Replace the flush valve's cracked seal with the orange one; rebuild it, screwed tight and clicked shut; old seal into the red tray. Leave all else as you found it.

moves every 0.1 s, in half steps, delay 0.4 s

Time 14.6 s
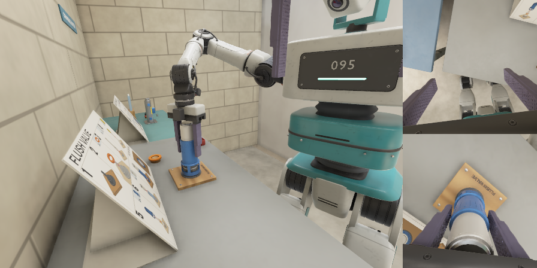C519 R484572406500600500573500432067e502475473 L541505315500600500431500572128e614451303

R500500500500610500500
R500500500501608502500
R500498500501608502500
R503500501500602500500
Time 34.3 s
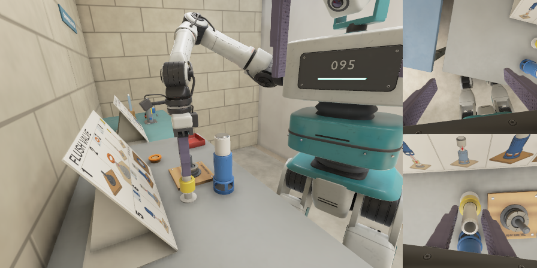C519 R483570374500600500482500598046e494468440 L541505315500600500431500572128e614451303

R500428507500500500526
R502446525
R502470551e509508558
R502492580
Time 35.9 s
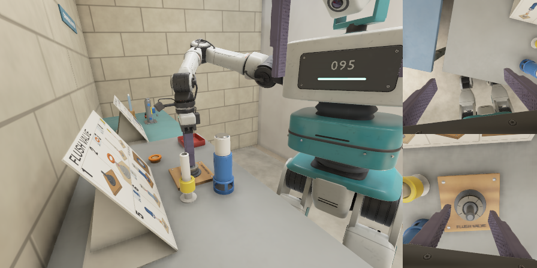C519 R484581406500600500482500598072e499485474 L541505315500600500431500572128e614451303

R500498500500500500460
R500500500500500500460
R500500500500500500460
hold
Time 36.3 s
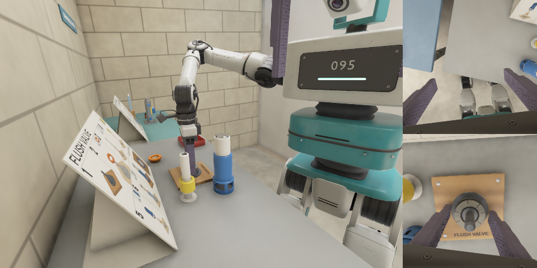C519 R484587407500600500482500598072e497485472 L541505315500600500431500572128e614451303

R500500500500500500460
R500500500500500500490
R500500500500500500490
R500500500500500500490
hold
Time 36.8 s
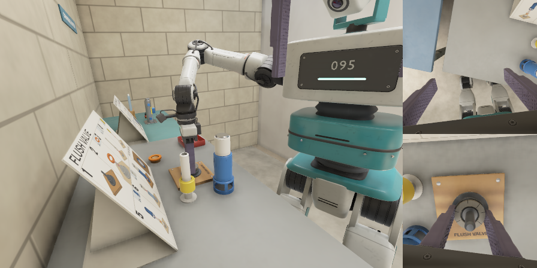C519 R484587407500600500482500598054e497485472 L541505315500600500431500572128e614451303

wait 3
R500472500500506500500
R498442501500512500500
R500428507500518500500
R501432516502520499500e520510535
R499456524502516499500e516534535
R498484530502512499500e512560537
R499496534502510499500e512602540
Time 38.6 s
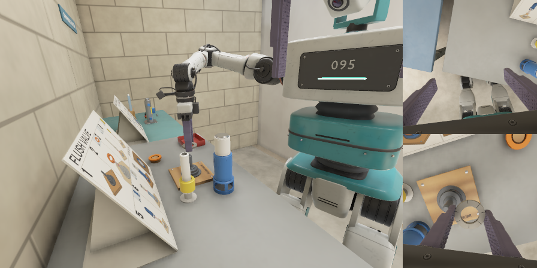C519 R484571420500600501505499600054e508489488 L541505314500600500431500572128e614451303

R500514613502526499500
R498514614502524499500
R498514611502524499500
R498514611502526499500
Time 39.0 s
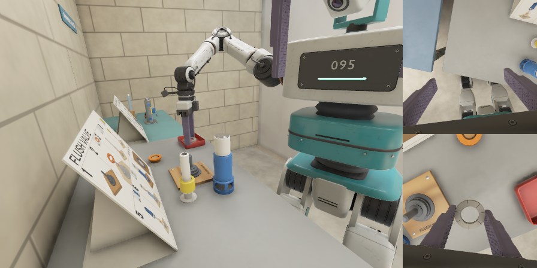C519 R483574442499600499523501597054e524472493 L541505315500600500431500572128e614451303

R497514609503526501500
R499512594503522501500
R499508572503516501500
R499504542502508499500
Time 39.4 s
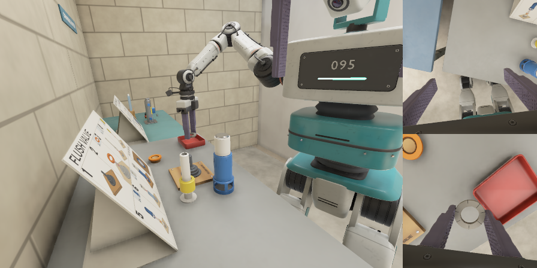C519 R482577466500600499542501591054e536467496 L541505315500600500431500572128e614451303

hold
hold
hold
R500500500
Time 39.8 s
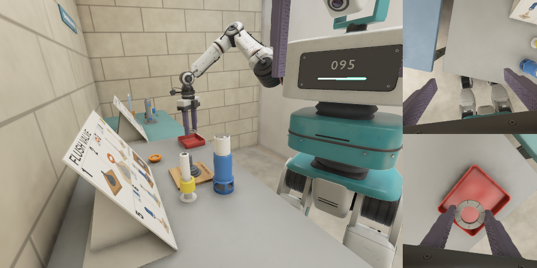C519 R481579485500600500555500584054e541467498 L541505315500600500431500572128e614451303

R500502500
R495516503
R493534507
R494550506
R497556502
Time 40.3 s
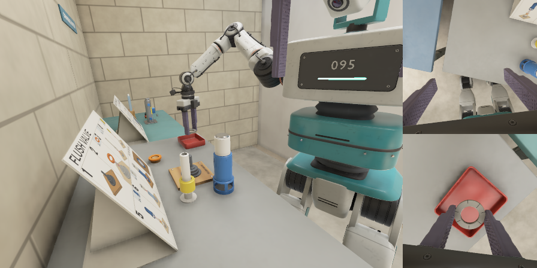C519 R481579485500600500555500584054e541468498 L541505315500600500431500572128e614451303

R500546500
R500530500
R500514500
hold
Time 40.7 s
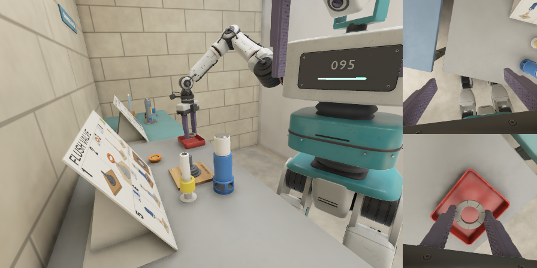C519 R480586486501600500555500584054e537471498 L541505315500600500431500572128e614451303

hold
R503500501500500500510
hold
R500500500
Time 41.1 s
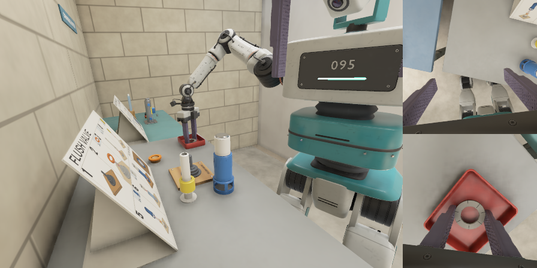C519 R480593486500600500555500584054e533474498 L541505315500600500431500572128e614451303

hold
hold
hold
R500498500
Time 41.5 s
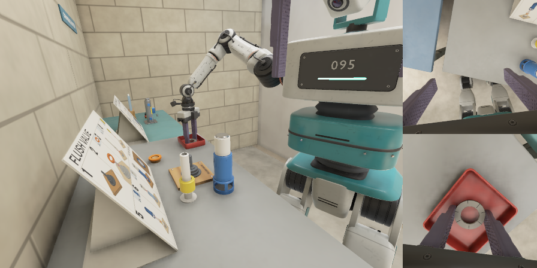C519 R480593486500600500555500584054e533474498 L541505315500600500431500572128e614451303

R500478500500502500500
R499452498500504500500
R491446489500506500500
R482454476500506500516
R460470454500506500500
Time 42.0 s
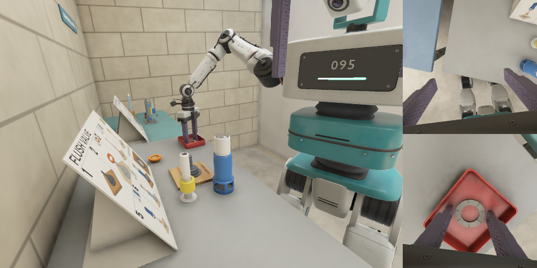C519 R480593486500600500555500584064e533474498 L541505315500600500431500572128e614451303

R441484431500508500500
R433492420500508500500
R431494416500508500500
R430494414498508501500
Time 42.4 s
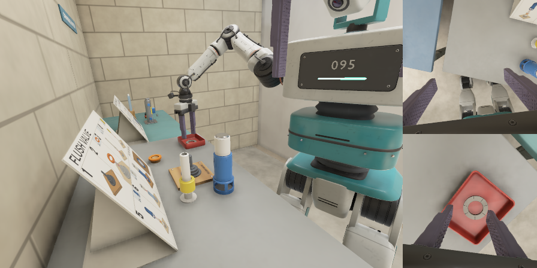C519 R477582483500600500558500581064e536470497 L541505315500600500431500572128e614451303

R428494416498508501500
R428494416498506501500
R431494416501506502500
R439496428501506502500
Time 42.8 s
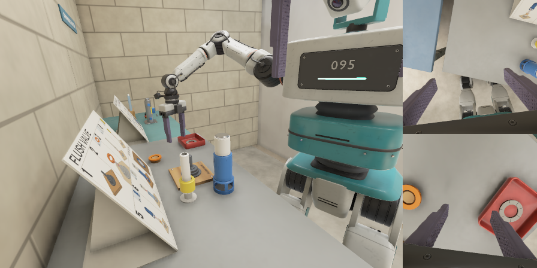C519 R463580465501600500563499577080e524475494 L541505315500600500431500572128e614451303

R452496445499506503500
R473496470
R490498488
hold
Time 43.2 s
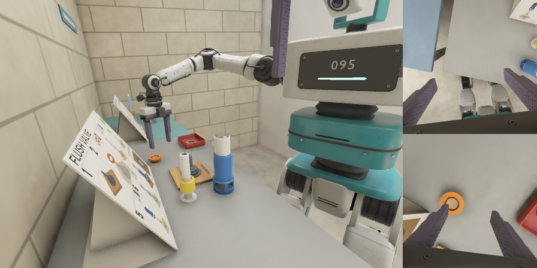C519 R448579447501600501567499574080e509492490 L541505315500600500431500572128e614451303

R499500498500500500500
hold
hold
R498516501498500501492
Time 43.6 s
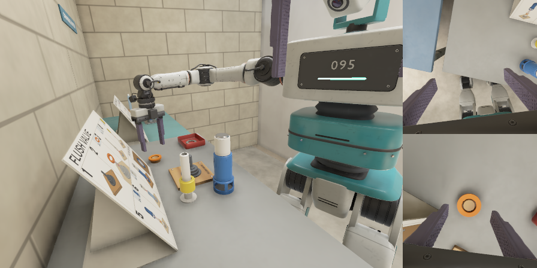C519 R443578441500600500569500572080e503510486 L541505315500600500431500572128e614451303

R498536501
R500550500500500500500
R500554500
R500546500
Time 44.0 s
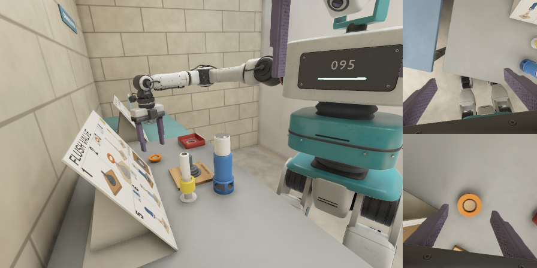C519 R443579441500600500569500572080e503511486 L541505315500600500431500572128e614451303

R500530500
R500514500
R500504500
hold
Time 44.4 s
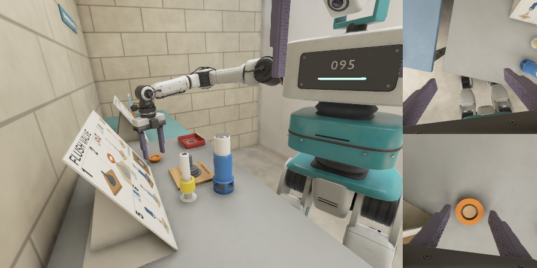C519 R443589441500600500569500572072e503513486 L541505315500600500431500572128e614451303

R500500500500500500460
R500500500500500500460
R500500500500500500460
hold
R500500500500500500460
R500500500500500500490
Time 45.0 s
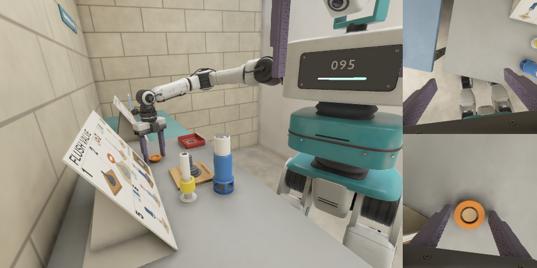C519 R443592441500600500569500572072e503514485 L541505315500600500431500572128e614451303

R500500500500500500490
R500500500500500500490
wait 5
R502480496500506500500
R511460491500514500500
R531452475500518500500
R551456457500520500500
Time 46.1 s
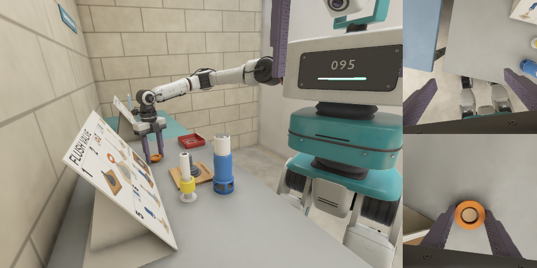C519 R443592441500600500569500572055e503514485 L541505315500600500431500572128e614451303

R564460444500522500500
R572464439499524498500
R574466437499524498500
R574466437499524498500
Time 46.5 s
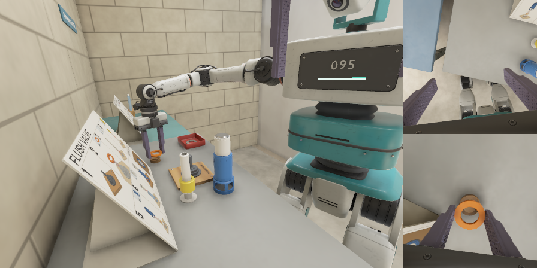C519 R446585438500600500575500566055e504509487 L541505315500600500431500572128e614451303

R574466437499524498500
R574466437499524498500e481570474
R569470441499524498500e477572465
R562480445499522498500e477558460
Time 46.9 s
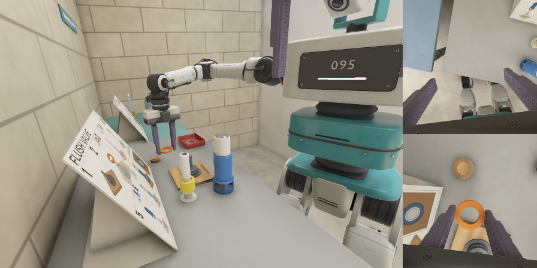C519 R461577426499600500586501552055e504505487 L541505315500600500431500572128e614451303

R544500462501520497500e482532469
R526514478501516497500
R512514490
hold
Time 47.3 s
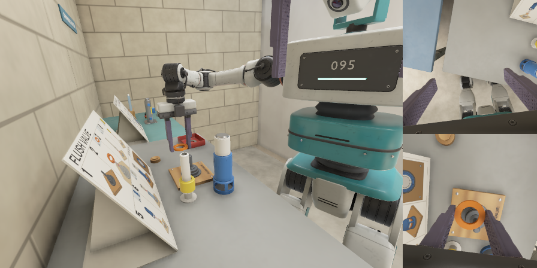C519 R477570412499600500594501535055e501517483 L541505315500600500431500572128e614451303

hold
hold
R498520501
R498540501500502500500
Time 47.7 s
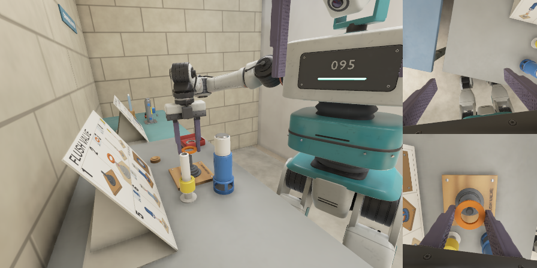C519 R484571407500600500597500525055e498522478 L541505315500600500431500572128e614451303

R500552500
R500556500
R500546500
R500532500
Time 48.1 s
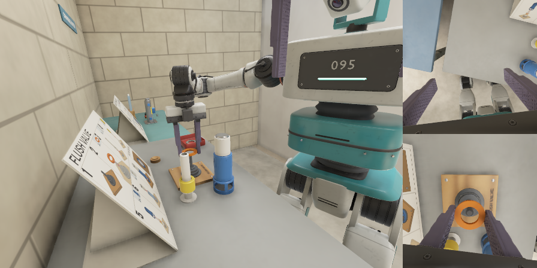C519 R484574407500600500597500525055e499522478 L541505315500600500431500572128e614451303

R500522500
R500516500
R500508500
hold
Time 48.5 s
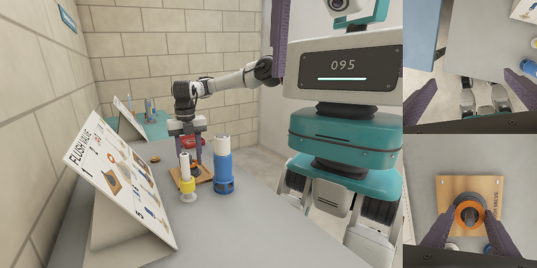C519 R484585407500600500597500524055e500524480 L541505315500600500431500572128e614451303

R500502500
hold
R500502500500500500513
hold
hold
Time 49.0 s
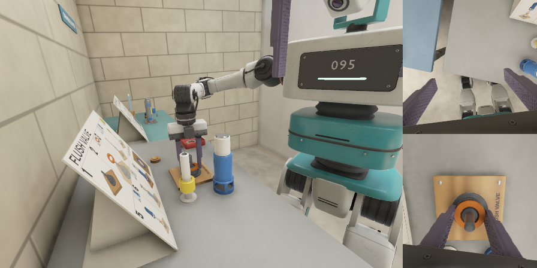C519 R484587407500600500597500524055e500524480 L541505315500600500431500572128e614451303

hold
R500496500
R500474500
R500448500
R500422500
R501406494
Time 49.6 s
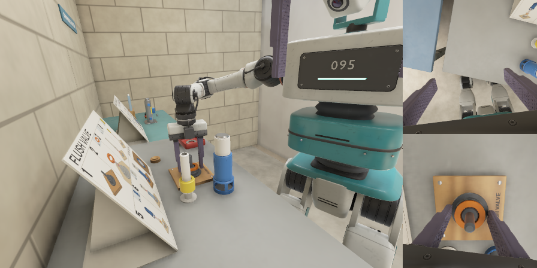C519 R484587407500600500597500524068e500524480 L541505315500600500431500572128e614451303

R501404480e472504456
R499410465502500499490e461498440
R497428445e454486422
R497446426e456474421
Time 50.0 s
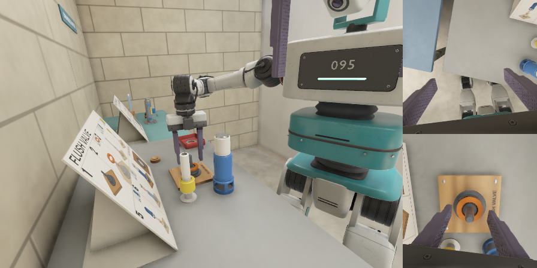C519 R484577407500600500597500524068e499522479 L541505315500600500431500572128e614451303

R497468411e460472414
R497486404e468480411
R495496412498500501500e478480426
R496500431e487476447
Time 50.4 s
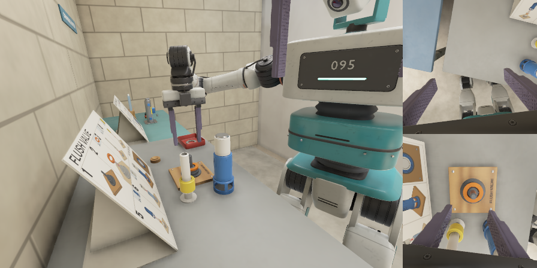C519 R484558399500600500597500524060e492521467 L541505315500600500431500572128e614451303

R498500461e494482473
R500500486
hold
hold
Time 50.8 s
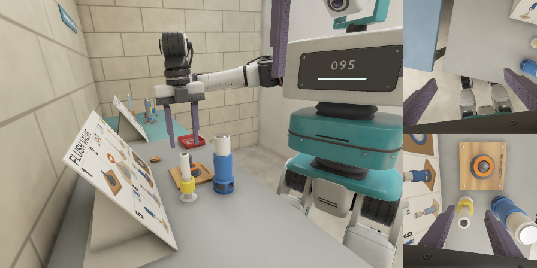C519 R483553380500600501597500524058e485516448 L541505315500600500431500572128e614451303

R499518498500500500492e500498512
R501536497e501494516
R500554500e503498519
R500564500e503500519
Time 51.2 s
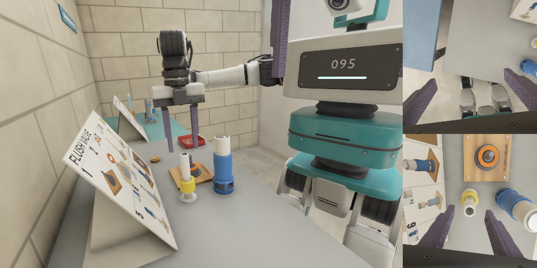C519 R483553375500600500597500524058e484514444 L541505315500600500431500572128e614451303

R500560500e503510512
R500544500
R500522500
hold
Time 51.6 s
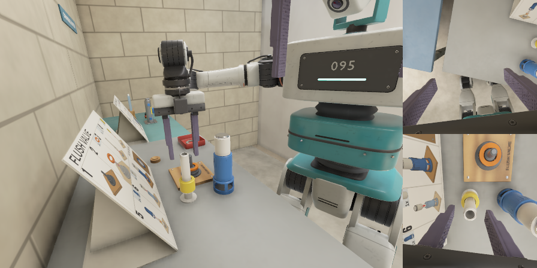C519 R483560374500600501597500524051e484513447 L541505315500600500431500572128e614451303

R500500500
R500500500498500501460
R500500500498500501460
R500500500500500500460
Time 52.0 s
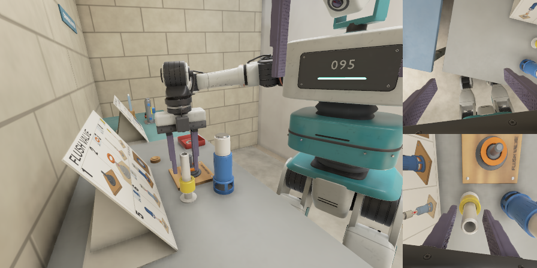C519 R483570374500600501597500524050e485515448 L541505315500600500431500572128e614451303

hold
R502500499500500500460
hold
hold
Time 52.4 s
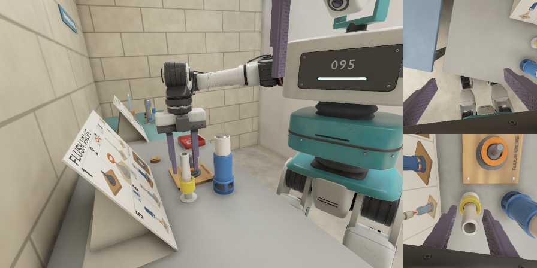C519 R483570374499600500597501524050e485515449 L541505315500600500431500572128e614451303

hold
hold
hold
hold
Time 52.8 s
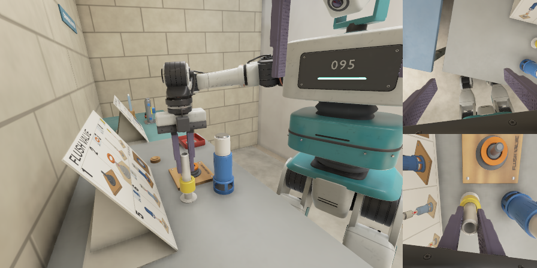C519 R483570374500600500597500524025e485515449 L541505315500600500431500572128e614451303

R498474501
R500448507
R500428526
R502422547
R503430570
R504444586
R503452592
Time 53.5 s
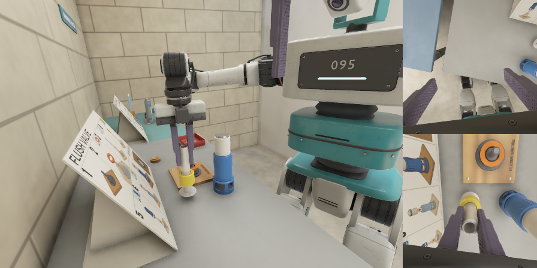C519 R483563376499600500597501524025e485513449 L541505315500600500431500572128e614451303

R503454589
R502460575
R501472557
R501486531
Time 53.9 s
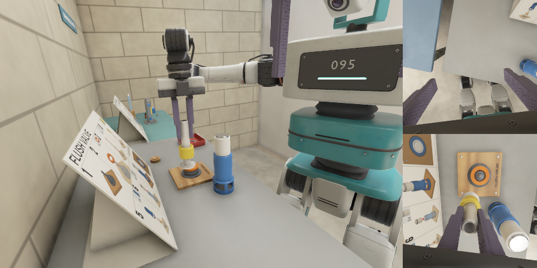C519 R484549391499600499597501524025e488508460 L541505315500600500431500572128e614451303

R499496510
hold
R500500500
R500504500
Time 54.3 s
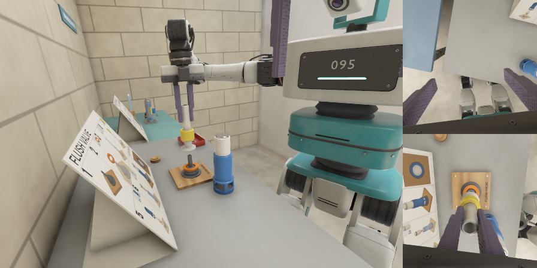C519 R484541406499600499597501524025e494506473 L541505315500600500431500572128e614451303

R501522502
R501542502
R501546502
R500542500
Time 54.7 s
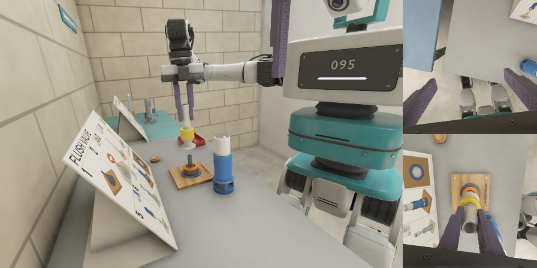C519 R484541407499600500597501524025e494506474 L541505315500600500431500572128e614451303

R500548500
R500554500
R500544500
R500528500
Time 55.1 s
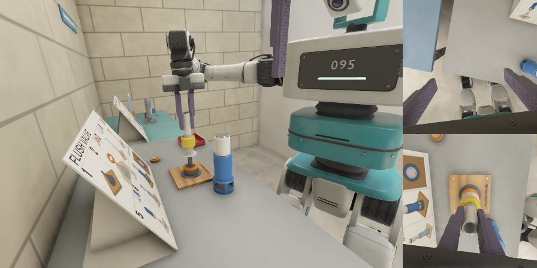C519 R484549407500600500597500524025e496507476 L541505315500600500431500572128e614451303

R500514500
hold
hold
R500500500500500500521
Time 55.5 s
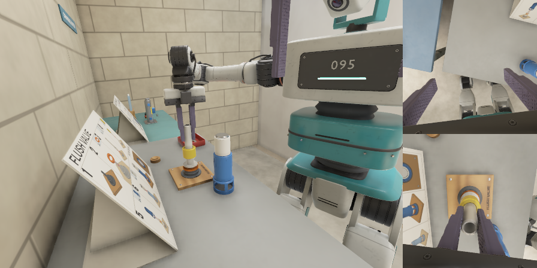C519 R484559407500600500597500524025e497508479 L541505315500600500431500572128e614451303

hold
hold
hold
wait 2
R500484500500494500500
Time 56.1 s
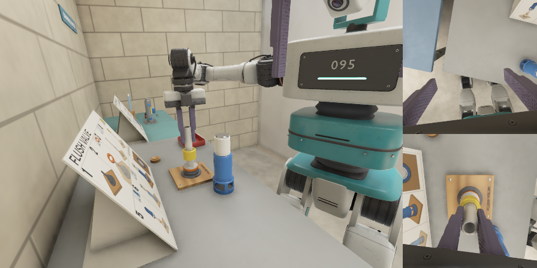C519 R484560407500600500597500524031e498508479 L541505315500600500431500572128e614451303

R500458500500484500500
R502434499500476500500
R503420498500470500500
R512426490502466499540
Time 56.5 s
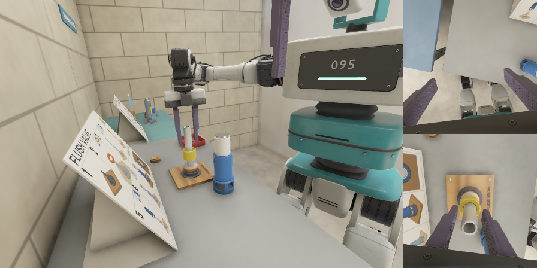C519 R484560407500600500597500524046e498508479 L541505315500600500431500572128e614451303

R526448478502466499540e479488464
R546476460500466500540e478490459
R565498446500466500540e475490452
R575512436502464499519e472490442
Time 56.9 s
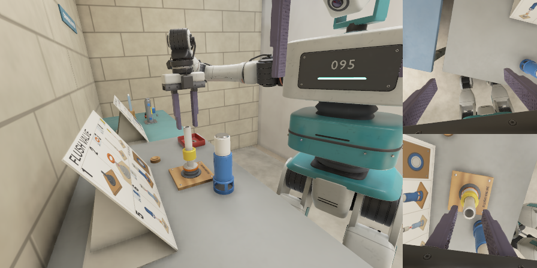C519 R485545406499600499590501543046e496507476 L541505315500600500431500572128e614451303

R576516434501464497500e475480435
R570514440499466498500e479478439
R561510451499472498500e483486444
R540508467499482498500e489496457
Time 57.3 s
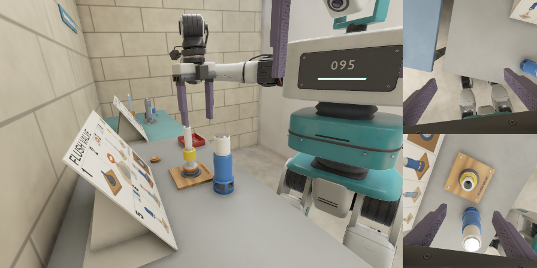C519 R496541397499600500576501565088e491505467 L541505315500600500431500572128e614451303

R518506484499492498500e496496483
Re500498500
hold
hold
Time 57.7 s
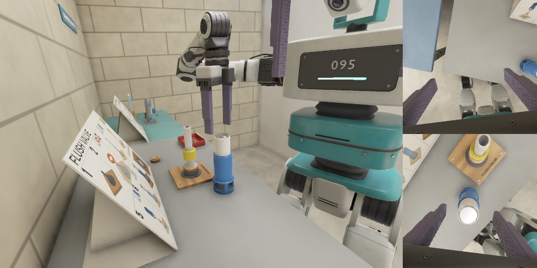C519 R511544385500600500559500581088e486501453 L541505315500600500431500572128e614451303

R498522501500494500492
R498548501500486500500
R498570501500478500500
R500586500500472500500
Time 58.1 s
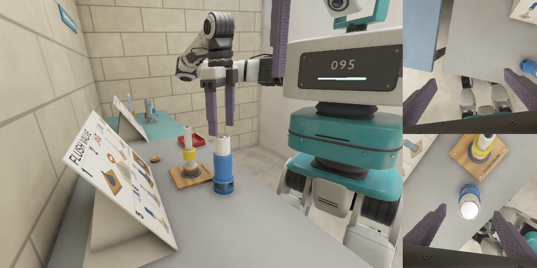C519 R512544384500600500557500582088e485500451 L541505315500600500431500572128e614451303

R500594500500470500500
R501590502498472501500
R501574502498476501500
R500556500500482500500
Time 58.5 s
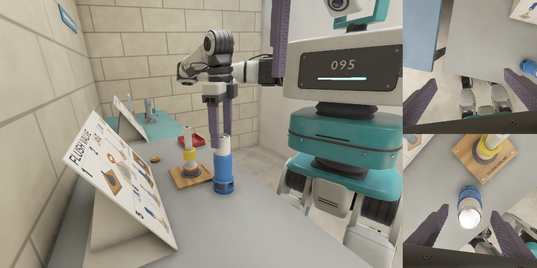C519 R511556384500600500546500589080e485505452 L541505315500600500431500572128e614451303

R500530500
R500508500
hold
R500500500498500501472
